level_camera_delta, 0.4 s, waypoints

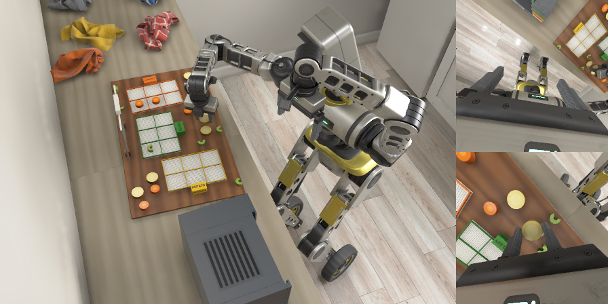R -92 1258 1180, 6 98 20, 96 0 -28, 41. L 178 901 826, 0 100 0, -64 0 77, 110. Base. Camera 1330, 0 78 63, 100 0 0

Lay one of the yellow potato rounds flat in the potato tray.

R518501383499552500497 L500500500500500500500 B500500500
